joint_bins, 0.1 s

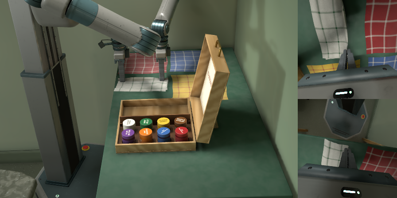R joints 60 -8 -119 113 -127 82 -62, 229 112 814, -1 0 -100, -23 97 0, 2. L joints 76 31 -125 117 57 -61 112, 421 150 816, 0 0 -100, -23 97 0, 4. Torso joints 848. Base. Camera 810 -1516 1751, -23 82 -52, 97 24 -5

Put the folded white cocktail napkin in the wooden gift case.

128 128 128 129 127 129 129 7 128 128 128 128 128 128 128 12 128 128 128 128
